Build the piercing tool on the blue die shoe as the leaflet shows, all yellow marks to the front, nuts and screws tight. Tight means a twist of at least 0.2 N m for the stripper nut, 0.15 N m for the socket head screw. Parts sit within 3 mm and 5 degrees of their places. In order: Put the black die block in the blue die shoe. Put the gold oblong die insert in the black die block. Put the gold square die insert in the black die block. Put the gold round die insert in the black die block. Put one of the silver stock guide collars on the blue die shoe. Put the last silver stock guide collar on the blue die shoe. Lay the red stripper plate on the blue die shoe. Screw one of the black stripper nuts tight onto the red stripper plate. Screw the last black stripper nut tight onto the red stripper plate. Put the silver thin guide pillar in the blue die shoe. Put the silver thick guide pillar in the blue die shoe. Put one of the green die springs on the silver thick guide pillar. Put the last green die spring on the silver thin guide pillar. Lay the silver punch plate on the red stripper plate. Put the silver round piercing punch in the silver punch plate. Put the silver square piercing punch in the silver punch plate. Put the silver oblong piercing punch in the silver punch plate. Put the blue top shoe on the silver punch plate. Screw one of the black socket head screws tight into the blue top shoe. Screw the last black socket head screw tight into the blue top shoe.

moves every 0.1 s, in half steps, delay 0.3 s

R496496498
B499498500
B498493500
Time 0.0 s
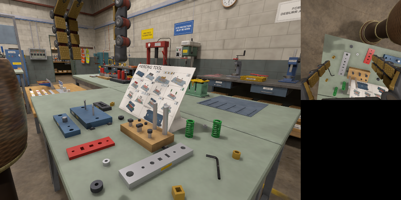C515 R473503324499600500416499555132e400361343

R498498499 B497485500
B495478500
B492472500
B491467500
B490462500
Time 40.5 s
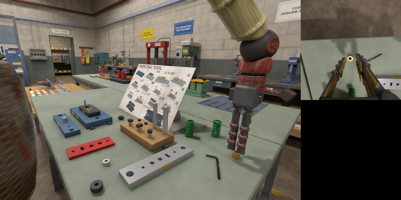C515 R569562354500600500425500434036e487427336

hold
R498518504
R499536506500500500474
R498528504
hold
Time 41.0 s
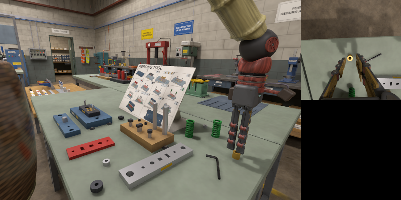C515 R569561354500600500425500434036e487426336

hold
hold
hold
hold
hold
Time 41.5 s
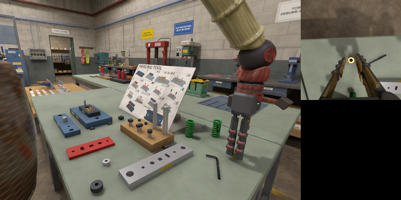C515 R569567355500600500425500434034e488431337

hold
hold
hold
hold
R496486498
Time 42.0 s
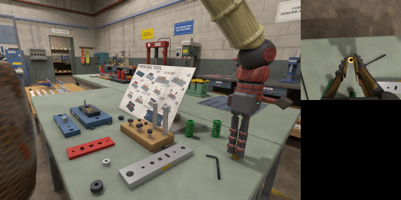C515 R569567355500600500425500434019e488431337

R494476499
R479462498
R457454494498500499500
R428454491
R405460492498500499500
R388470491498500499500
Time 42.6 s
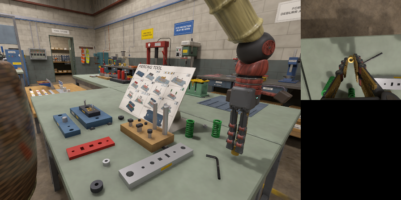C515 R567562355500600500425500434018e487426337

R381476494
R378480500497500501500
R378482506496500500500
R378484511496500500500
R378486515496500498500
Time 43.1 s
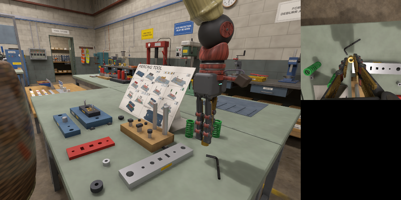C515 R539553353503600499425501434018e473405336

R378486521
R380486527498500499500
R384486533496500498500
R385486540
R386484547497500501500
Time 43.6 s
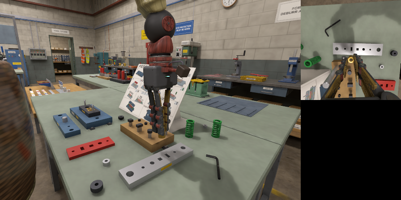C515 R506550357505600495425501434018e455391340

R388484552496500498500
R392486558496500498500
R394486563498500499500
R397486571498500499500
R404486576498500499500
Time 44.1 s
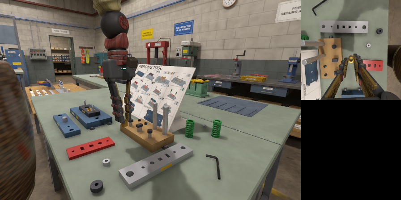C515 R476546369508599491425500434018e435383347

R408486582
R413486587499500502500
R418486589497500501500
R422486595498500499500
R427488599
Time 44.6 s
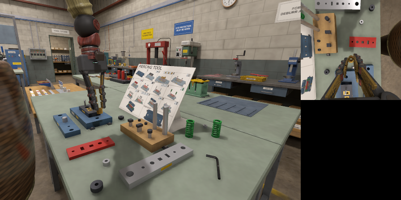C515 R449543389511599488425501434018e417381356

R431492601499500502500
R436496603499500502500
R441502603498500499500
R447512597
R457524586
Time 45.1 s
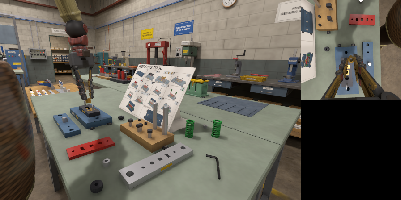C515 R431541412513598486425500434018e406383369

R473536558502500501500
R487542531
R495536511
R501522503
R501508498
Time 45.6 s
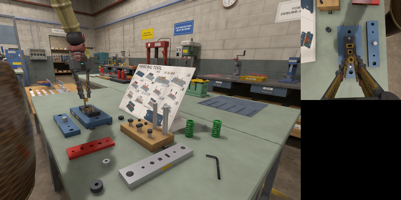C515 R417548437514598483425500434018e399393385

R501500498
hold
hold
hold
hold
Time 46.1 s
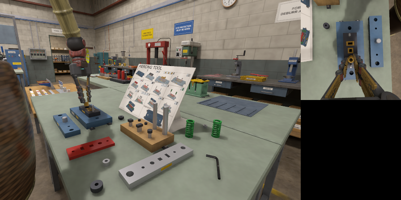C515 R417553438514598485425500434018e399398389

R504496495
hold
hold
hold
R501498498
R502502496
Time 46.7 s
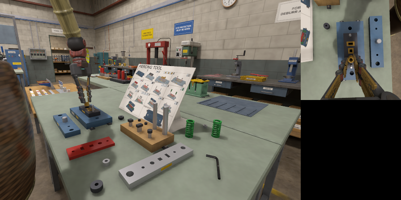C515 R417553437514598484425500434018e400398389

R500504496
R500504496
R501504498
R501502498
hold
R499498497
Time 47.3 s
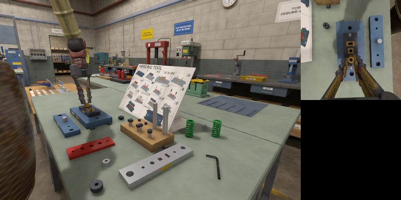C515 R417554437514598484425500434018e400399389

R499498497503502503500
R502498496509500508500
R505498493513500510500
R506498492512500512500
R503498493512500512500
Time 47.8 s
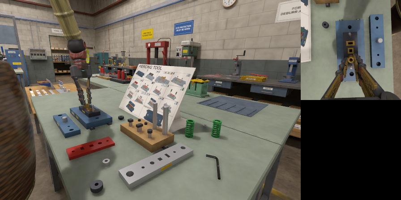C515 R417555438513598485425500434018e400399390

R503500493511500509500
R503500493509500508500
R502502494507500505500
R503504497504500502500
R502506496
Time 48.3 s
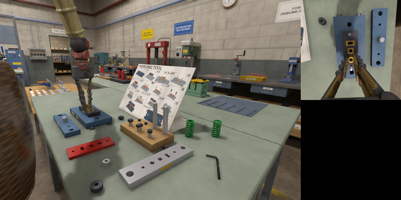C515 R418556437503600497425500434018e405396385

R502506496
hold
hold
hold
R502496496500500500511
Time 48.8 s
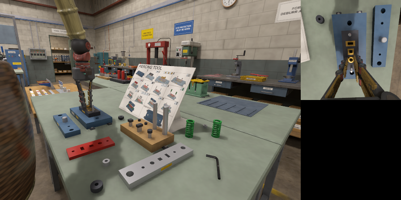C515 R419558436500600500425500434018e406397385

hold
hold
hold
R499496497
hold
hold
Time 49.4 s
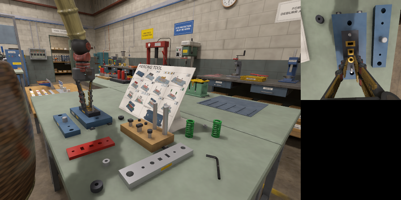C515 R419558436500600500425500434022e406397385

hold
R502488496502500501504
R502476494
R506458487
R511446474
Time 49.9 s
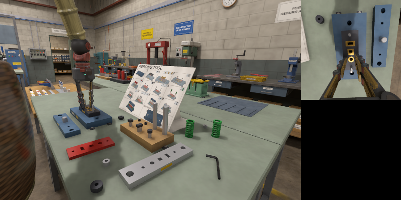C515 R419558436500600500425500434030e406397385

R526448450
R541458424
R551474407
R557488398
R558498395
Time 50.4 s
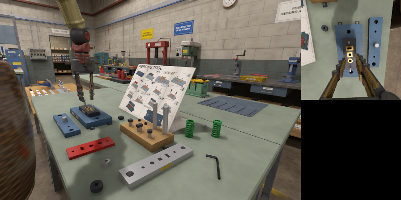C515 R423547429500600501425501434034e407388377

R558504395
R557508394496500498500
R557510394
R557510394
R557512392
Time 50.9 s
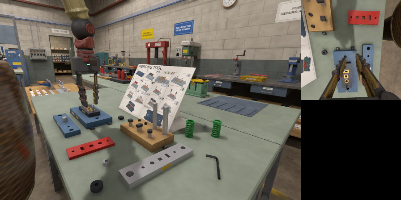C515 R438545401499600501425500434034e415382362

R559512393
R559514393
R558518395
R554524395
R550528404
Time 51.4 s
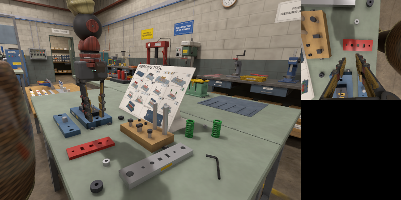C515 R453549373499600501425500434034e425381349

R545534415
R535538434
R523540456
R512532477
R503522493
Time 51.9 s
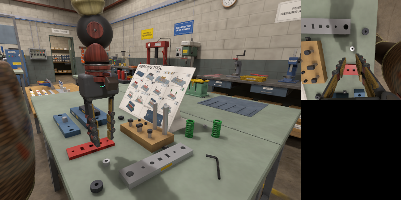C515 R467557348499600501424500434034e439386337

R498510499
R496502498
hold
hold
R498498499
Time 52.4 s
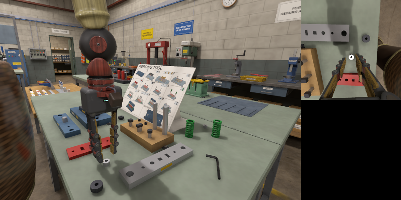C515 R469563344500600500425500434034e446392335

hold
R496498500
R495498502
hold
hold
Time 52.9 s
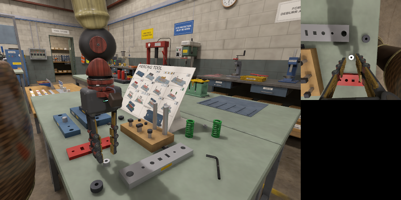C515 R469563344500600500425500434034e446393335

hold
R500510496
R499524491
R499528493
R499522497
R498512499
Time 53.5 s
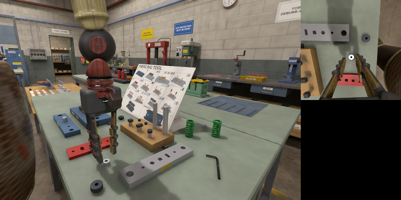C515 R469565344500600500425500434034e446394336

hold
hold
R496496498501500498475
hold
R498498499500500500500
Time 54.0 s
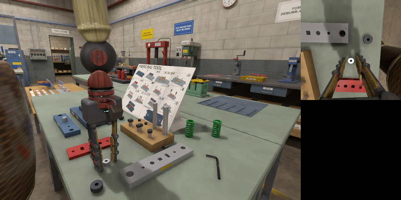C515 R469570344500600500425500434034e449398336

hold
hold
hold
hold
hold
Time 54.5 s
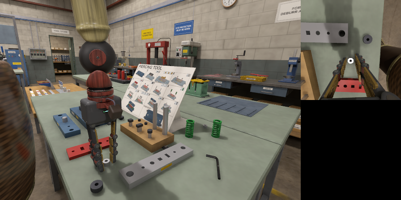C515 R469570343500600500425500434026e449398336

hold
hold
R496486500
R495472502
R489460515
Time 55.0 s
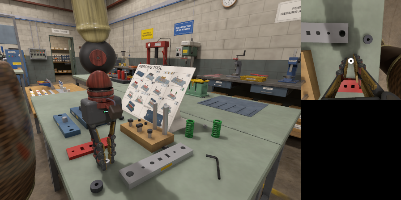C515 R469570343500600500425500434017e449398336

R479452533
R467450557
R453454580
R444460596
R440464603
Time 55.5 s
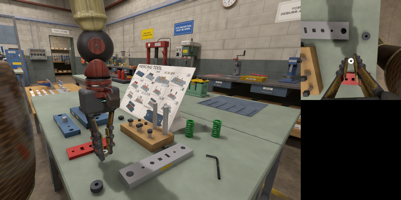C515 R467563347501600500424500434017e444392337

R437468606
R437472606
R437474606
R437474606
R438474608
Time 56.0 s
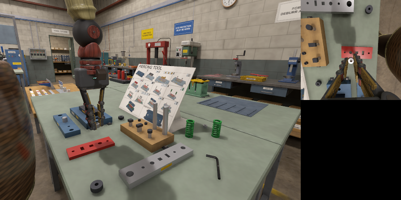C515 R453552372501600499425500434017e428384351

R439474607
R439476607503500503500
R439476607
R439478607
R440482605
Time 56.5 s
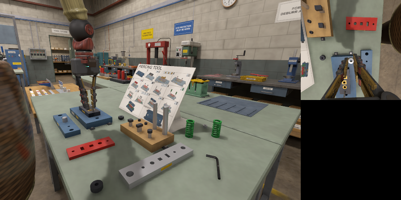C515 R437546401502600499425500434017e415381363

R442490599
R448498591
R462514568
R475524548
R486526522
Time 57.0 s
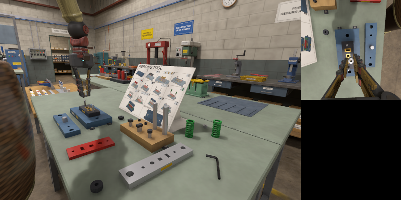C515 R420542430501600499425500434017e405384375

R496520505
R502510496
hold
hold
R499498497
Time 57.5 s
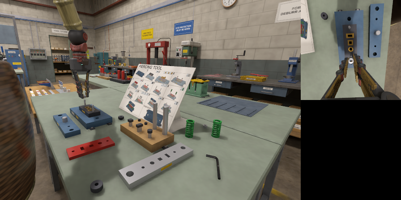C515 R414548442500600499425500434017e402390384

hold
hold
R502496494
hold
hold
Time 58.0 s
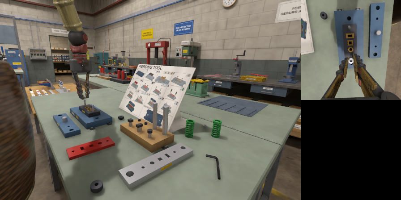C515 R414548441500600500425500434017e403391384

R502496496
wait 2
R501498498
R501500498
R499502497
R499502497
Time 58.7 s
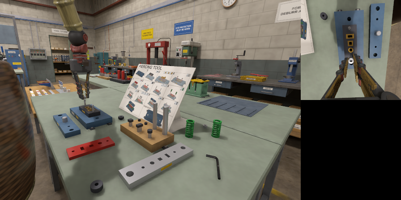C515 R414548441500600500425500434017e403391384

R500502496
R502500496
R502500496
R501502498
R499504497
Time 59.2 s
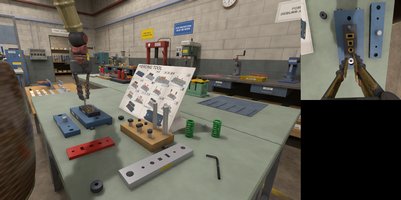C515 R414549441500600500425500434017e403392385

R500506496
R502506496
R502506496
R502506496
R502506496
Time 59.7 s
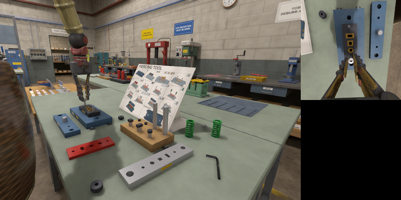C515 R414551441500600500425500434017e403393385

R500506496
R500506496
R502508496
R502508496
R502506496
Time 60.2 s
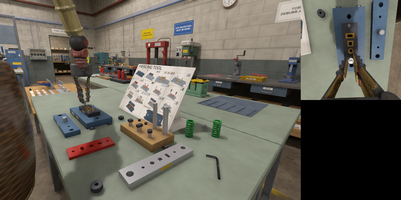C515 R414554441500600500425500434017e403394387

R500506496
R500506496
R502506496
R502506496
hold
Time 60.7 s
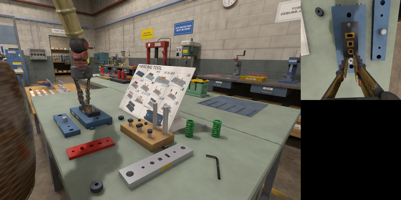C515 R414557441500600500425500434017e404396388

hold
hold
R502496496500500500511
hold
hold
hold
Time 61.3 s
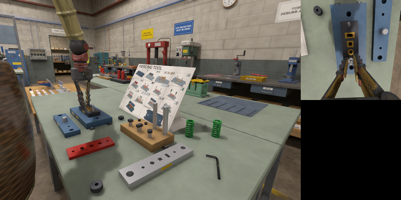C515 R414558441500600500425500434017e404398389

hold
hold
hold
hold
R499496497
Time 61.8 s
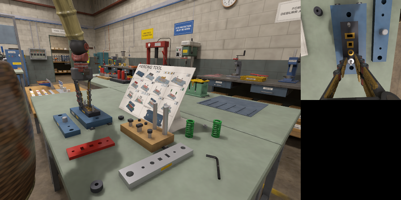C515 R414558441500600500424500434028e404398389

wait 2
R502486496
R502474496
R502454496
R506438492500500500506
R530430476
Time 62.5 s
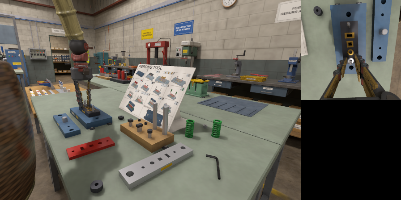C515 R414558441500600500425500434028e404397388

R558434455
R586450437e537468449
R601466426502500501500e545478450
R606476420e551482452
R608476420500500500500e552484455
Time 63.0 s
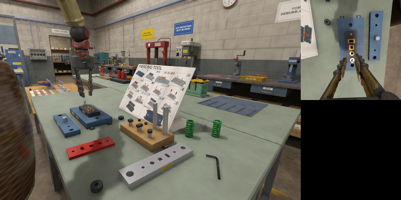C515 R420542436500600500425500434029e406386378

R609480418499500502500e549488458
R609480418e549492456
R610478417500500500500
R608478416500500500500
R610478417500500500500
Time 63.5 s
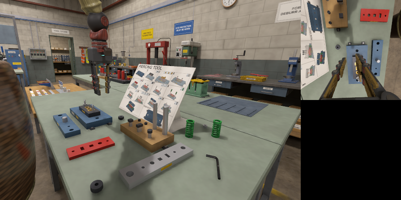C515 R446536418498600502425500434034e419379363

R611480419500500500500
R614480423502500501500
R617482426
R619484431500502500500
R620486438500502500500
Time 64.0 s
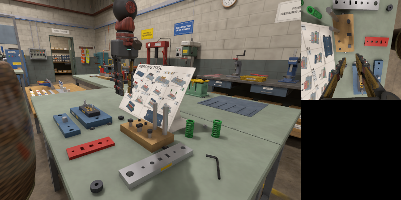C515 R478530395496600504425500434034e431378350

R624490449500500500500
R628494459501500498500
R631502480501500498500
R628508501
R619518532500500500500
